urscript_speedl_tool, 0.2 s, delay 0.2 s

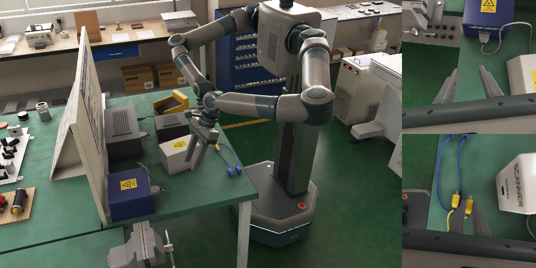R 4 928 1238, 9 93 -35, -97 0 -24, 16. L -68 797 936, -36 91 -21, -50 0 87, 49. Base. Camera 968, -2 58 82, 100 4 0

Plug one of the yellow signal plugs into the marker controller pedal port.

speedl(in_tool([-0.030, -0.024, -0.224, -0.11, 0.02, 0.24]), a=5) # right
rq_move(255) # right
speedl(in_tool([0.000, 0.000, 0.000, 0.00, 0.00, 0.00]), a=5) # left
rq_move(158) # left
set_base([0.000, 0.000, 0.00])
